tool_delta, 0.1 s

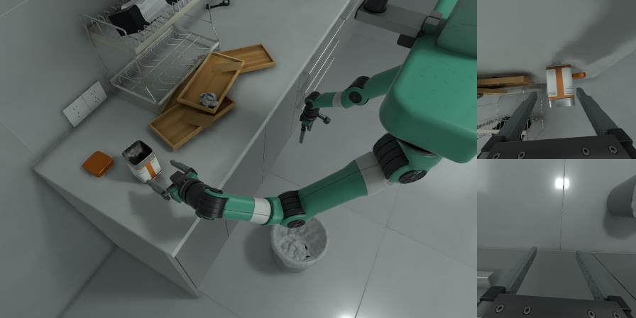R 298 1237 959, 0 100 0, -55 0 -83, 80. L -249 780 472, -68 41 61, -67 0 -74, 80. Base. Camera 1672, -2 83 55, 100 3 0

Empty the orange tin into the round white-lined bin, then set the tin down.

R500500500 L496506520500500500500 B500500500
